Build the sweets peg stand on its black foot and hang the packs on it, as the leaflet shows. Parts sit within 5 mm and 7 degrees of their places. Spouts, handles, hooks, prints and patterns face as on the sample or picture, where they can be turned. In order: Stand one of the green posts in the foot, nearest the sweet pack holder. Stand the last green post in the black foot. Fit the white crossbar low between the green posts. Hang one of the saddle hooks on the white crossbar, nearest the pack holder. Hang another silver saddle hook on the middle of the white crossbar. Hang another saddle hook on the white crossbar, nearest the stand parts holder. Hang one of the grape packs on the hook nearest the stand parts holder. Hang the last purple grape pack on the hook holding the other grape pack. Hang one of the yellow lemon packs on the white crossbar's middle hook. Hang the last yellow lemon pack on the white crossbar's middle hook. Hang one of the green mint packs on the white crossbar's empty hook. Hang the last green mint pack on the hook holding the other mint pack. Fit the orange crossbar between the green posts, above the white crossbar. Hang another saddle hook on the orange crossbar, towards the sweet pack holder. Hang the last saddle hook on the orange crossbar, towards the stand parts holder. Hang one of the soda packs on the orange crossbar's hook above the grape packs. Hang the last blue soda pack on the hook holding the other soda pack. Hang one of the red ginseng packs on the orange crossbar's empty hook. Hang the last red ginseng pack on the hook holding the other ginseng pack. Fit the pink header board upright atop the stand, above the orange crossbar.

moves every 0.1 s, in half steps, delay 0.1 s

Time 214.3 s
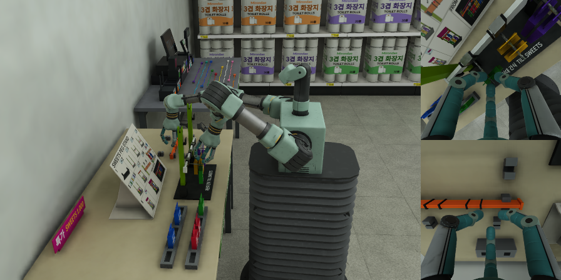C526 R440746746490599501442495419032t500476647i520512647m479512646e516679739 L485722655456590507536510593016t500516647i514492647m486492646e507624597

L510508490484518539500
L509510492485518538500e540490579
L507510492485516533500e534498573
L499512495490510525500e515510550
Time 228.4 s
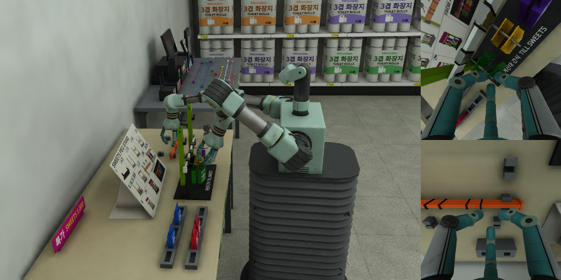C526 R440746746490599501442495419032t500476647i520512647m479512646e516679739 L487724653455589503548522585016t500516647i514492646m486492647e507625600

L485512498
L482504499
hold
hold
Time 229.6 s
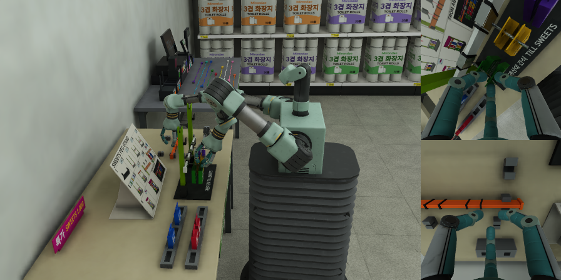C526 R440746746490599501442495419032t500476647i520512647m479512646e516679739 L484726653452588503549524584016t500516647i514492646m486492647e507626601

L488494497
hold
L505494496
L514488496
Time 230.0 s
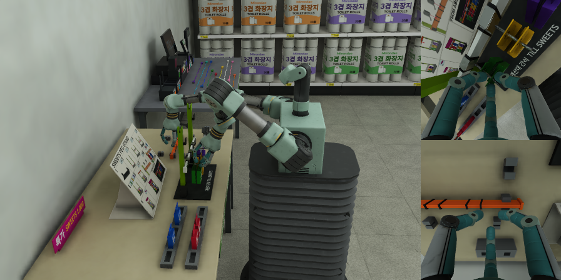C526 R440746746490599501442495419032t500476647i520512647m479512646e516679739 L482726653452588503549524584016t500516647i514492646m486492647e506626600

L525476496
L531466495
L528464495
L522468494
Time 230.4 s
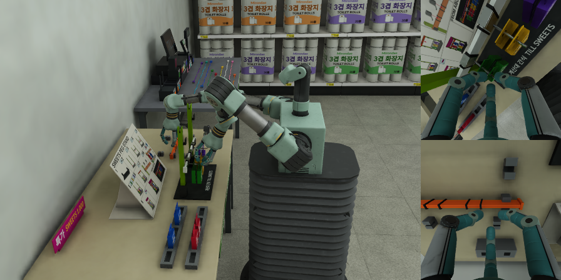C526 R440746746490599501442495419032t500476647i520512647m479512646e516679739 L485723653452588503549524584016t500516647i514492646m486492647e508624599

hold
L506490497
hold
hold
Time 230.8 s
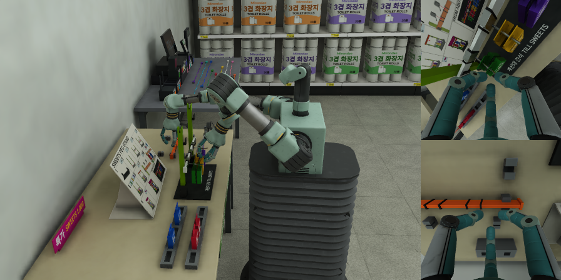C526 R440746746490599501442495419032t500476647i520512647m479512646e516679739 L488719652452588503549524584016t500516647i514492646m486492647e510621598

L502496504503494499500t500508500i507496500m493496500
L503496511504488498500t500517500i514492500m486492500
L502494524508476493500t500522500i520489500m480489500
L501492538512464491500m485491500
L499490550518454489500
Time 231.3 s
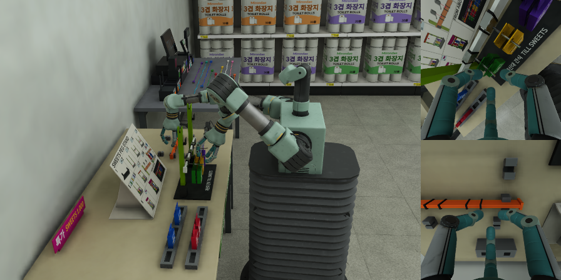C526 R440746746490599501442495419032t500476647i520512647m479512646e516679739 L488719655453588502543521588051t500535647i529484647m471484647e510622601

L498492559520446489500
L498494563521444487500i501499500
L497496565521442487500
L497498565521442487500
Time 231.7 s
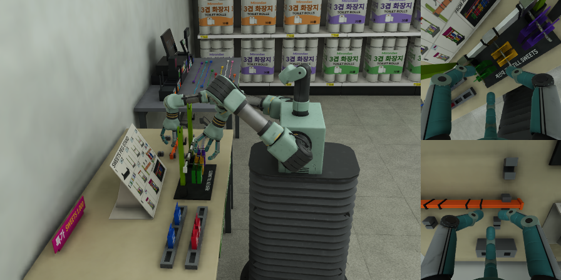C526 R440746746490599501442495419032t500476647i520512647m479512646e516679739 L487718663459591499519510598063t500540647i535480647m466480647e508625605

L496500567521442487500
L498504568521442487500
L498506571522444485500
L497508572522444485500
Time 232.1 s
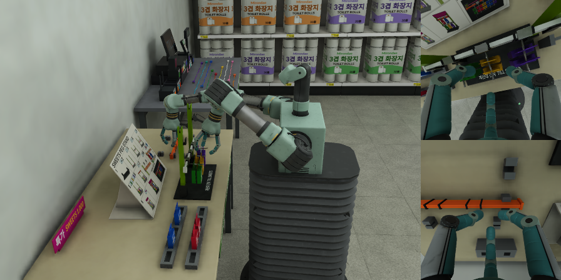C526 R440746746490599501442495419032t500476647i520512647m479512646e516679739 L487719676468595497481497598063t500540647i534480647m466480647e507633615

L497510572521444487500
L498514571520446489500
L500514564518450489500
L502512549514462492500
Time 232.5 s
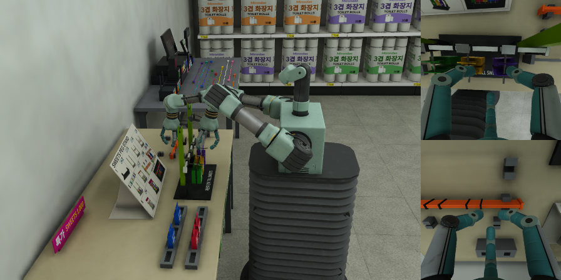C526 R440746746490599501442495419032t500476647i520512647m479512646e516679739 L486721687475597499454489588063t500540647i534480647m466480647e506639622

L502508533510474494500
L503504515506486497500
hold
hold
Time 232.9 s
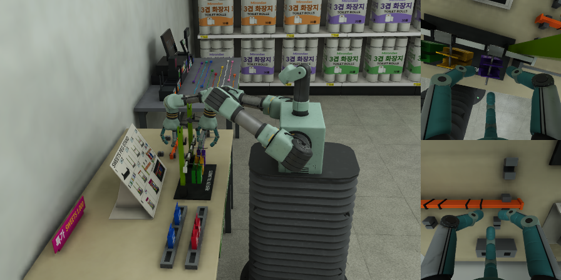C526 R440746746490599501442495419032t500476647i520512647m479512646e516679739 L486723695479598501438486577063t500540647i534480647m466480647e506644627

hold
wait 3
L501506498
L501516498
L500526496500502500500
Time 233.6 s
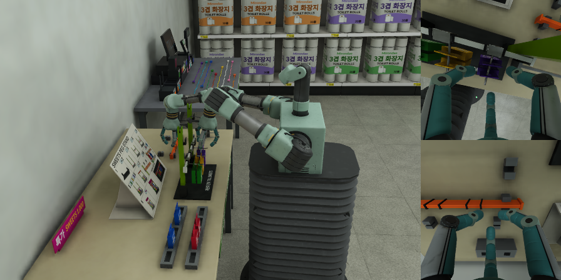C526 R440746746490599501442495419032t500476647i520512647m479512646e516679739 L486724695479598502438485577063t500540647i534480647m466480647e506644627

L501526494
L502518492
L502508489
L503502488
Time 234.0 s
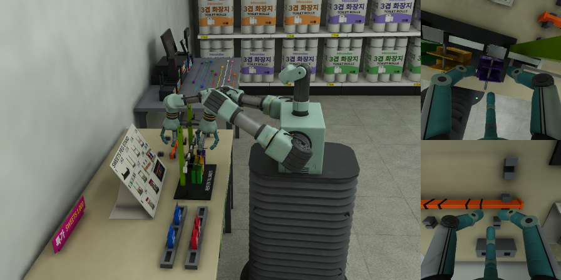C526 R440746746490599501442495419032t500476647i520512647m479512646e516679739 L486728694479598502438486577063t500540647i534480647m466480647e505646627

L503498488
hold
hold
hold
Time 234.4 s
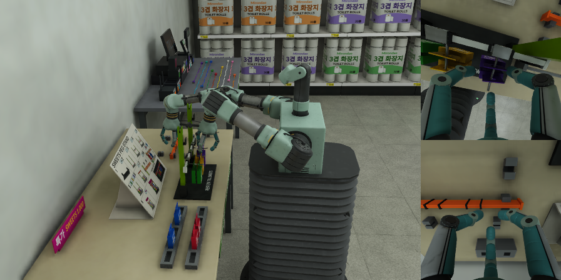C526 R440746746490599501442495419032t500476647i520512647m479512646e516679739 L486728693479598502438485577063t500540647i534480647m466480647e504646626

hold
L502498497
hold
hold
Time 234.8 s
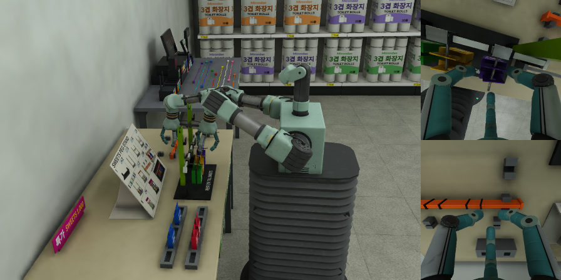C526 R440746746490599501442495419032t500476647i520512647m479512646e516679739 L486728693479598502438486577063t500540647i534480647m466480647e504646626

hold
hold
L509498501
L517498503502500501500
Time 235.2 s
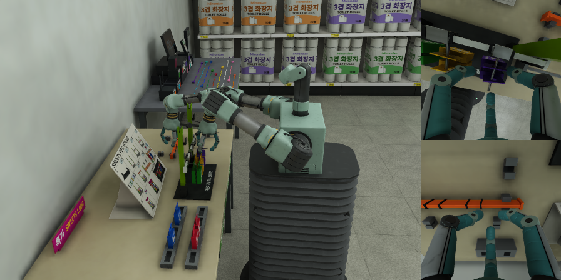C526 R440746746490599501442495419032t500476647i520512647m479512646e516679739 L486728693479598502438486577063t500540647i534480647m466480647e504646626

L527498506
L530498504
L530498501
L525498493
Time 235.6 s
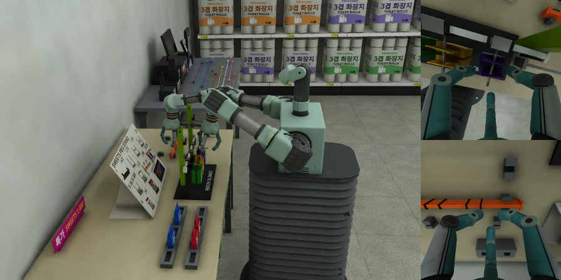C526 R440746746490599501442495419032t500476647i520512647m479512646e516679739 L490728694479598502438485577063t500540647i534480647m466480647e505645627

L517498491
L510498487
L505496487
L504496489
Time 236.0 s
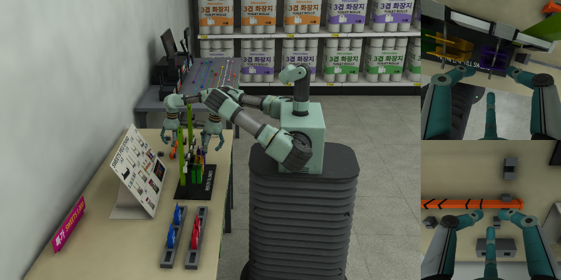C526 R440746746490599501442495419032t500476647i520512647m479512646e516679739 L492729693479598502438485577063t500540647i534480647m466480647e505644626

hold
L503498495
hold
hold
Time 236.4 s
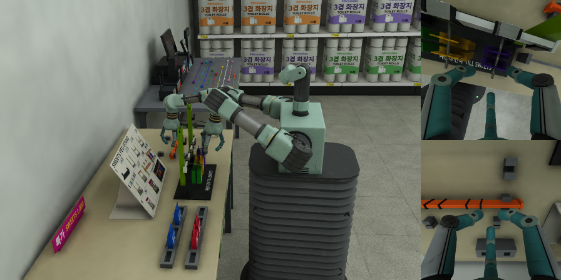C526 R440746746490599501442495419032t500476647i520512647m479512646e516679739 L492728692479598503438485577063t500540647i534480647m466480647e505644625

hold
hold
hold
hold
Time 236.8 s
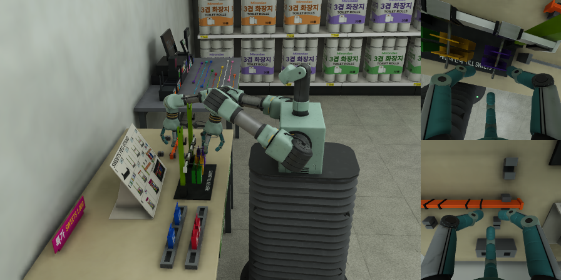C526 R440746746490599501442495419032t500476647i520512647m479512646e516679739 L492728692479598502438485577063t500540647i534480647m466480647e505644625

R508496507503500499500 L503492502
R512494519507500500500 L508484507
R521492544514502499500 L517464503
R527492566520502498500 L524452491
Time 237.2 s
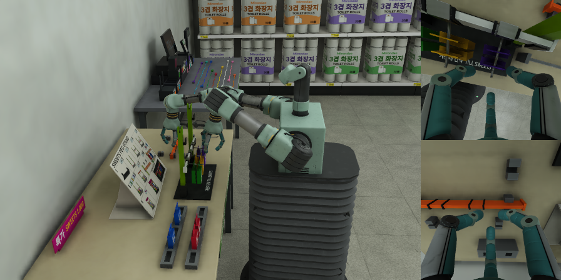C526 R441746749490599504442498419032t500476647i520512647m479512646e517679740 L493727693479598502438485577063t500540647i534480647m466480647e506643626

R533494583524504498500 L526454462500504500500
R533496583524502498500 L524470431503508499500e488460440
R527500566522502499500 L521486396504512498500
R520500546517502498500 L519494375504514498500
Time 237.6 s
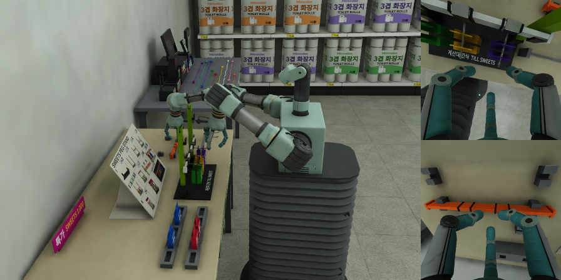C526 R445746763491598518441509420032t500476647i520512647m479512646e520678744 L497721685479598504441484579063t500540647i534480647m466480647e505635617

R512500523 L514496363504514498500
L510498358504516498500
L503498359504516498500
L498500360504518498500
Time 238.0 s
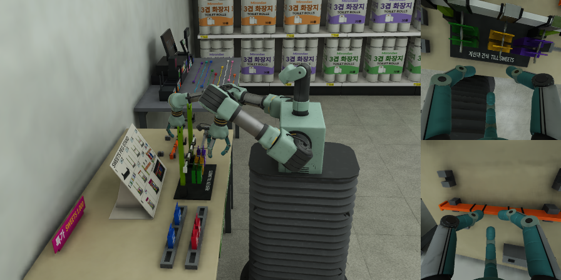C526 R446746767492597522440513421032t500476647i520512647m479512646e521678745 L499721662481598509448483584063t500540647i534480647m466480647e501631595

L488500361504518498500
L480502362504520498500
L472502361504520498500e506516342
L465502364504520498500e516522341
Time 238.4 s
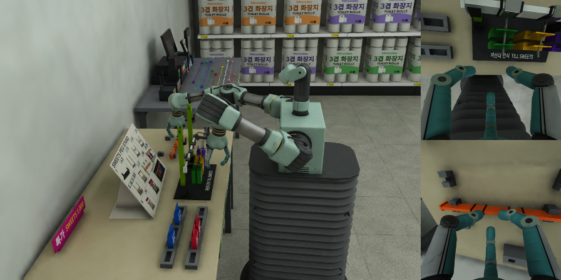C526 R446746767492597522440513421032t500476647i520512647m479512646e521678745 L496721639483598513458481589063t500540647i534480647m466480647e500632569

L457504367505520496500e526530342
L453506369505520496500
L448508371505522496500
L441508374505522499500e541562364
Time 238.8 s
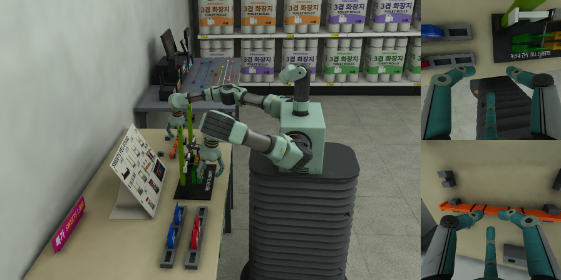C526 R446746767492597522440513421032t500476647i520512647m479512646e521678745 L489722617487598518468479592063t500540647i534480647m466480647e506638542

L437508376505524499500e542572374
L435510377505524499500e542582388
L434514379504524498500e539580405
L434516379504526498500
